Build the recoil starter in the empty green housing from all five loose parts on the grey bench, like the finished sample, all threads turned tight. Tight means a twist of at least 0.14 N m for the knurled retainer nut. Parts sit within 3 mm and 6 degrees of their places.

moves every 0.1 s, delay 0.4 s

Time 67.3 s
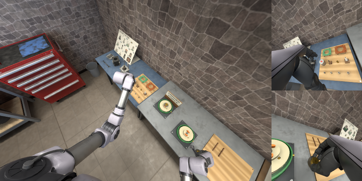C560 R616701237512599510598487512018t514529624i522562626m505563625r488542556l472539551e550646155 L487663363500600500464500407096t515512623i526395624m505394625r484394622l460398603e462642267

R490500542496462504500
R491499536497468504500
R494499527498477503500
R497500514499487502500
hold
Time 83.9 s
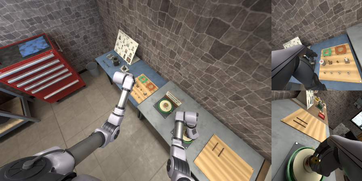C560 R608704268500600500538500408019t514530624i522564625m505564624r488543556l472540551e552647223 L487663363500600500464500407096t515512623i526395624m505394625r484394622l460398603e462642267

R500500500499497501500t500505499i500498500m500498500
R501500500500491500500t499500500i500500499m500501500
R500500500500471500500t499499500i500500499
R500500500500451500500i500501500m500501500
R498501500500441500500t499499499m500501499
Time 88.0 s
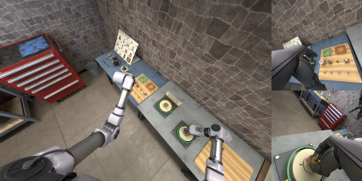C560 R608705268501600498411502545019t514530624i522564626m505564625r489540561l473538556e584642197 L487663363500600500464500407096t515512623i526395624m505394625r484394622l460398603e462642267

R499500501501563498500t503513496m500496499l500501498
R500500501500564498500t503512497i499493498m500497499r500501499
R500500501500562498500l500501499
R500500501500562498500r500501499
R500500502500563498500r500501499
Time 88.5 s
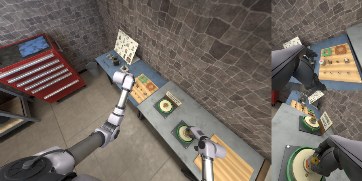C560 R607705268499600498490501599018t514530624i522563625m505563625r488541558l473539553e572647174 L487663363500600500464500407096t515512623i526395624m505394625r484394622l460398603e462642267

R500500502499564498500
R500500501499563499500
R501500501499562499500t502511497m500497499
R501500501499563499500i499494498
R501500501499564499500
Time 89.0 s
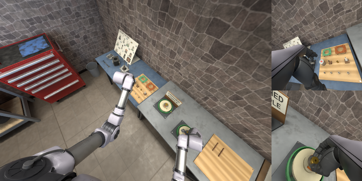C560 R607705268499600500590501543019t515529624i522563625m505563625r488542556l472540551e546654186 L487663363500600500464500407096t515512623i526395624m505394625r484394622l460398603e462642267

R500500501499563500500
R501500500498559500500
R501499500498538500500t504512497i499493498
Rt504513496i499492498m500495498
R500500500499503500500
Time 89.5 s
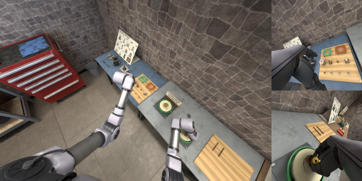C560 R608705268500600501578501438019t514529624i522563625m505563625r488543556l472540551e546651213 L487663363500600500464500407096t515512623i526395624m505394625r484394622l460398603e462642267

hold
hold
R500499500500497501500t502510497i499494498m500496499
R500499500500491501500t501504499i500498499m500499499
R500500501500471500500t500499500i500501500m500501500
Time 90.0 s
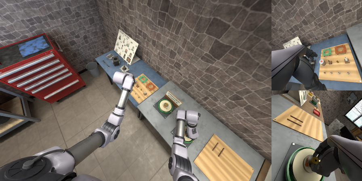C560 R608705268500600500533500406019t514530624i522563625m505563625r488543556l472540551e555646226 L487663363500600500464500407096t515512623i526395624m505394625r484394622l460398603e462642267

R500500501501452500500
R499500500501440500500t500499500i500501500m500501500
R500500500500439500500t500499500
R499500500500438500500t500497500i500503500m500503500
R499500499501437500500
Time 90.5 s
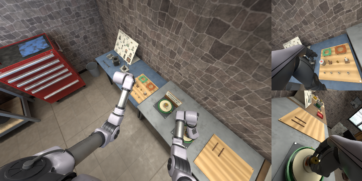C560 R608705268500600499549500413021t514529624i522564625m505565625r488543556l472540551e552647223 L487663363500600500464500407096t515512623i526395624m505394625r484394622l460398603e462642267

R499500499501437500500
R499500499501439500500i500502500r500499503l500499503
R500500500501438501500r500498506l500499504
R500500499501438501500r500497507l500499504
R501499499501437501500r500498506l500499504
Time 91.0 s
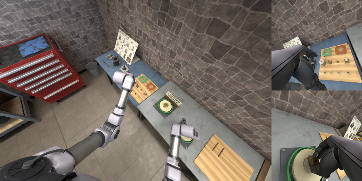C560 R608705269499600499600501503027t515526624i522567625m505568625r488543556l472540551e542654197 L487663363500600500464500407096t515512623i526395624m505394625r484394622l460398603e462642267

R500499499501438502500r500500505l500499504
R500499500501438502500m500501500
R500500499501437502500l500499502
R501499500500438503500
R501499500500439503500
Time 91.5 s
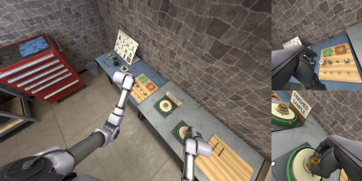C560 R607705268501600498543501590029t515525624i522569625m505568625r489540563l473539556e558651176 L487663363500600500464500407096t515512623i526395624m505394625r484394622l460398603e462642267

R501499500500437503500
R500499500499438502500
R500499500499437502500
R499498500499442502500
R499498500498462502500
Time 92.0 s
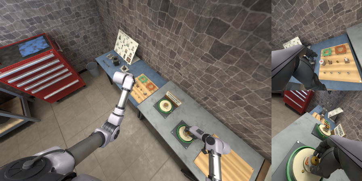C560 R608705268502600499440502580029t515525624i522569625m505569625r489540566l473537559e582643183 L487663363500600500464500407096t515512623i526395624m505394625r484394622l460398603e462642267

R499498501498485501500
R500500499
hold
Ri500498500m500499501
Rt500504501i499495500m500496501
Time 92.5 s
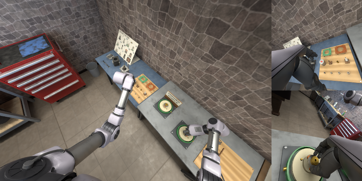C560 R608705268500600501400500495029t515525624i522569625m505569625r489540566l473537559e583640212 L487663363500600500464500407096t515512623i526395624m505394625r484394622l460398603e462642267

R499500499i499495500m500495500
Rt500504500i500495499m500495499
Rt501504499
Rt501511497i500494499m500495498r500500498l500500499
Rt502519495i499492498m500492497r500500497l500500497
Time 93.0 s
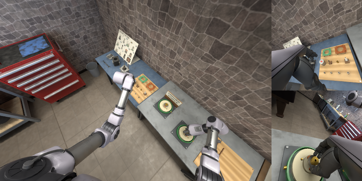C560 R608705268500600500400500492027t515525624i522567626m505568626r489540566l473537559e582640214 L487663363500600500464500407096t515512623i526395624m505394625r484394622l460398603e462642267

Rt502522493i499489497m500490496
R500500500500504500500t503520494i499490497r500500497
R500500500500525500500t502518494i499491497m500491497r500500497l500500498
R499500500500547499500t502515496i499492498m500493498l500500498
R499500500500560499500t501513496i499493498m500494498r500500497l500500498
R499500500501564500500t502511497i500494498m500494498l500501498
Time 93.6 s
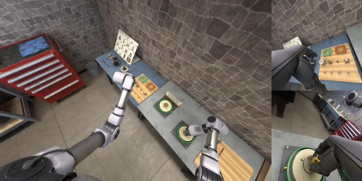C560 R608705268500600500400500492018t514530624i522563625m505563625r489541563l473537557e582640214 L487663363500600500464500407096t515512623i526395624m505394625r484394622l460398603e462642267

R499500500501563500500t502510497m500495498r500501497l500501498
R499500500501563500500t502509498i500495499l500501498
R499500501501563499500r500501498l500501498
R499500501502562499500t502510498r500501498
R499500501501562498500r500501499l500501499
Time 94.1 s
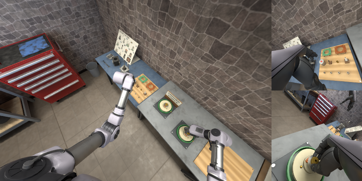C560 R607705268501600498416502555019t514530624i522563625m505563625r489541559l473537554e584643190 L487663363500600500464500407096t515512623i526395624m505394625r484394622l460398603e462642267

R499500500501564498500
R500500501500564498500t502508498i500496499m500496499l500501500
R500501501500563498500t502507498m500497499
R500501501499563498500t501505499i500497499r500500501l500500501
R500500500499563499500t501505499r500499502l500499502
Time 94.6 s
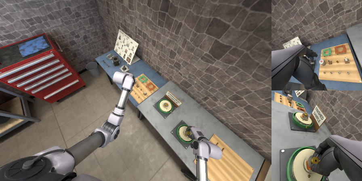C560 R607705268499600499523501597019t514529625i522563626m505563625r488542556l472539551e566649174 L487663363500600500464500407096t515512623i526395624m505394625r484394622l460398603e462642267

R500500501499563499500t501506499r500499503
R500500500499563499500t501507498i500496499r500500502
R500500500498562499500t501508498m500496499r500501500
R500500500498564499500l500500499
R500500500498563499500t502509498i500495499r500500498l500501499
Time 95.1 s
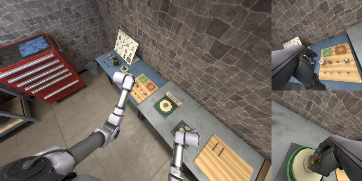C560 R607705268498600500598501521020t514529625i522564626m505563625r488542557l472540552e543654191 L487663363500600500464500407096t515512623i526395624m505394625r484394622l460398603e462642267

R500500500499558500500m500495498r500500498l500501498
R500499500499538500500
hold
R499500500499503501500
Rt502508498m500496498
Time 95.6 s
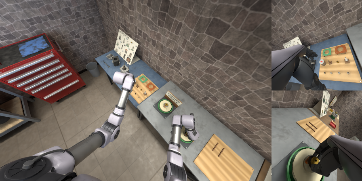C560 R608705268500600501570501429020t514529624i522563625m505563625r488543558l473539553e549649218 L487663363500600500464500407096t515512623i526395624m505394625r484394622l460398603e462642267

Rm500496499
hold
Rt501507498r500500501l500500501
hold
R499500501i500496499
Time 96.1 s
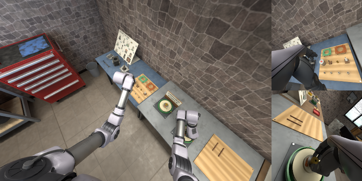C560 R608705268500600500533500406019t515529624i522563626m505563625r488542556l472540551e555646225 L487663363500600500464500407096t515512623i526395624m505394625r484394622l460398603e462642267

hold
Ri500495498
Rt500508498m500496498
Rr500500499
R499500501500499500500t500504499i500497499m500498499
R499500501500496500500t501500500i500500501m500500501r500500501
R499500501500482500500t500499500r500500501
R499500501500460500500t500499500i500501500m500501500
R498500500500445500500t500498500
R499500500501439500500t500498500i500501499m500501499
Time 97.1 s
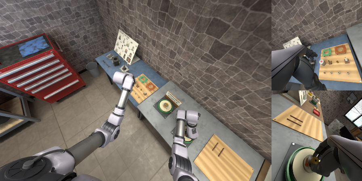C560 R608705268500600499534500406020t514529624i522564625m505564625r488543557l472540552e555646226 L487663363500600500464500407096t515512623i526395624m505394625r484394622l460398603e462642267

R499500501501438500500t500496500i500502499m500503499
R499500500500437500500t500498500i500503499m500504499
R499499500500438500500i500502500
R500499499501438500500m500501500
R500499498502437500500r500499503l500499503
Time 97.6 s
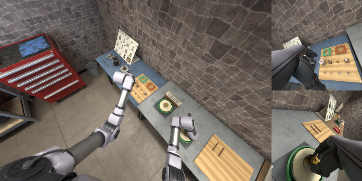C560 R607705269499600499586500449024t515527624i522567626m505566626r488542557l472540552e545652211 L487663363500600500464500407096t515512623i526395624m505394625r484394622l460398603e462642267

R500500499502437501500r500499505l500499504
R501499499501438501500r500499505l500499505
R501499499501439501500r500499505l500499504
R501499499501438501500l500499503
R501499499501438501500r500499503
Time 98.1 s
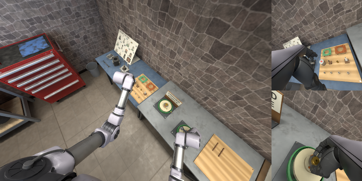C560 R607705268500600498590501544029t515525624i522569625m505570625r488542558l472540552e546654185 L487663363500600500464500407096t515512623i526395624m505394625r484394622l460398603e462642267

R501499500501438502500
R501499500500439502500
R501499500500437502500
R501499500500437502500
R500499500500438502500
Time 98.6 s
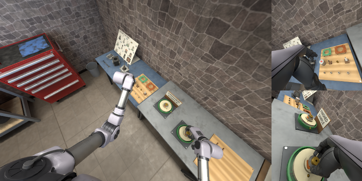C560 R607705268501600498490502599029t515525624i522569625m505569625r489540565l473538559e573646174 L487663363500600500464500407096t515512623i526395624m505394625r484394622l460398603e462642267

R500499500499437502500l500500501
R499498501498451502500
R499498501498473501500
hold
R500500498499499500500
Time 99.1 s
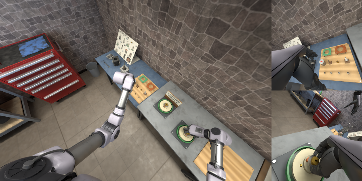C560 R607705268501600501407501537029t515525624i522569625m505569625r489540566l473538559e584642199 L487663363500600500464500407096t515512623i526395624m505394625r484394622l460398603e462642267

hold
hold
hold
R501500500
hold
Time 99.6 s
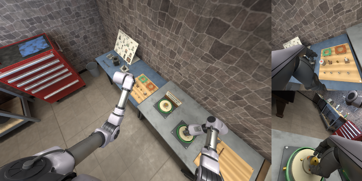C560 R607705268500600500400500493029t515525624i522569625m505569625r489540566l473538560e582640214 L487663363500600500464500407096t515512623i526395624m505394625r484394622l460398603e462642267

R501500500
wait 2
Rt500503500i500496500m500497500
Rt500504500i499495500m500495500
R501501500t500504500i499494500
Rt500499500i500499500m500499500
R500500500t501508498i500496499m500498499r500500499l500500499
Rt502517495i499491497m500493497r500500497l500500497
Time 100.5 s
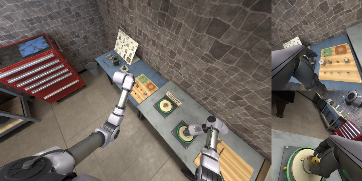C560 R607705268500600499400500493028t515526624i522569626m505569625r489540566l473538560e582640214 L487663363500600500464500407096t515512623i526395624m505394625r484394622l460398603e462642267

Rt503525491i499487495m500489495
Rr500500497
R500500500500513500500t502524492i499487496m500490496r500500497l500500498
R500500500500537499500t502523492l500500498
R499500500500555499500r500500497l500500498
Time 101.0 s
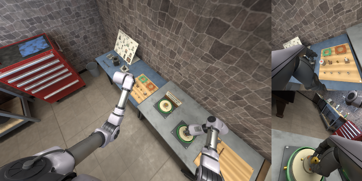C560 R608705268500600499400500493019t515530624i522564625m505564624r489540564l473538558e582640214 L487663363500600500464500407096t515512623i526395624m505394625r484394622l460398603e462642267

R499500500501561500500t503522492r500501497l500500498
R499500500501562500500t503520493i499488496m500491496l500501498
R499500501501563499500t503518494i499490497m500492497r500501497l500501498
R499500501501563499500t503517495r500501498l500501498
R499500501502562499500t503516495i499491497m500493498l500501498
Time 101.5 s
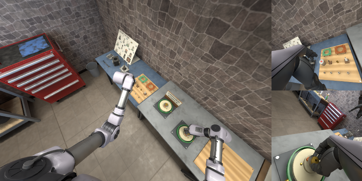C560 R608705268501600498411501546018t514531624i522563625m505563624r489540560l473538555e584642200 L487663363500600500464500407096t515512623i526395624m505394625r484394622l460398603e462642267

R499500501502563499500r500501499
R500500501501563498500t503515496m500494498r500501499l500501499
R500500502500563498500i499492498
R500500501500563498500
R500500501500564498500
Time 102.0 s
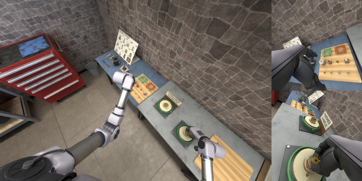C560 R607705268499600499501501600018t514530624i522563625m505564625r488542557l472539552e574646174 L487663363500600500464500407096t515512623i526395624m505394625r484394622l460398603e462642267

R500501501499564498500
R501501501499564499500t502514496m500495498
R501500501499563499500t502513496i499493498
R501500501499564499500
R501500501498564499500t503513496
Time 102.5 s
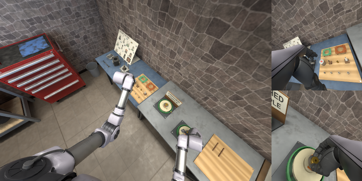C560 R607705268499600500590501543019t515530624i522564625m505563625r488543556l472540551e547654184 L487663363500600500464500407096t515512623i526395624m505394625r484394622l460398603e462642267

R500500500498562499500
R500500500499562500500t503514496
R500500500499550500500t503515496i499493498
R500499500498527500500t503516495i499492497m500494498
hold
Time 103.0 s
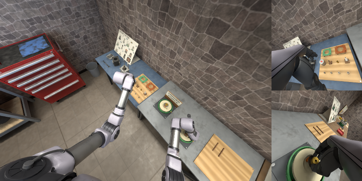C560 R608705268499600501578501438019t514530624i522563625m505563624r488543556l472540551e545652211 L487663363500600500464500407096t515512623i526395624m505394625r484394622l460398603e462642267

R500500500t503513496i499493498m500494498
hold
R500500500500499500500t501507498i500496499m500497499
R500500500500496500500t499500500i500499500m500499500
R500500500500482501500t500499500i500501500m500501500
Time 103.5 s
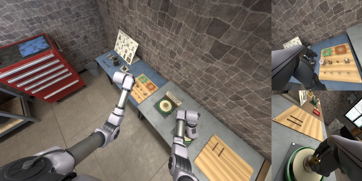C560 R608705268500600500533499406019t515530624i522564625m505564625r488543556l472540551e554646226 L487663363500600500464500407096t515512623i526395624m505394625r484394622l460398603e462642267

R500500501500461501500
R499500500500444500500t501500500i500501500m500501500
R499500500500439500500t500499500i500501500m500501500
R499500499500438500500t500498500i500502500m500503500
R499500500501437500500t500497500
R499500499501437500500t500498500m500501500
